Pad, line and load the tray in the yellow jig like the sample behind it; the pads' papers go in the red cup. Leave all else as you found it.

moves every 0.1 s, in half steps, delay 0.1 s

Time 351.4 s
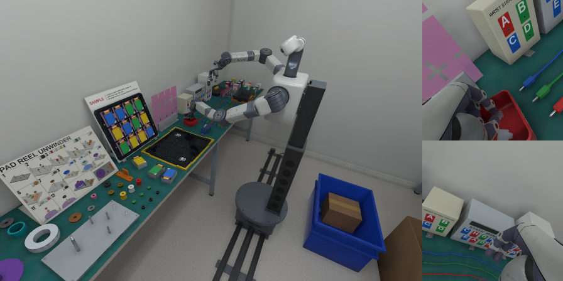C533 R510630684500600500429500571031t515524624i523570625m506570626r490540566l479539560e610576682 L466700630509599511575500434000t520448617i522427625m506457574r490460566l479461559e523646539

Lt498505502
Lt499505502i500499500
Lt499506502
Lt499506502
Lt499506502
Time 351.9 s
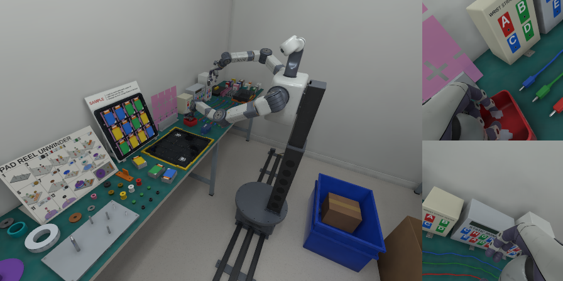C533 R510630684500600500429500571031t515524624i523570625m506570626r490540566l479539560e610576682 L466700630509599511575500434000t518455620i522426625m506457574r490460566l479461559e523646539

Lt499506502
Lt498509503
Lt498509503
hold
hold
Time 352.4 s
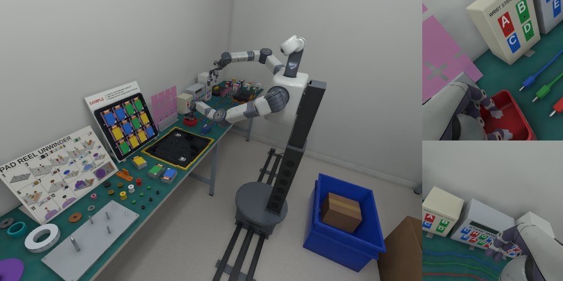C533 R510630684500600500429500571031t515524624i523570625m506570626r490540566l479539560e610576682 L466700630509599511575500434009t516465623i522426625m506457574r490460566l479461559e523646539

Lt501491498i499501500
Lt502485495
Lt503485495
Lt503486494i500501500
Lt503486493
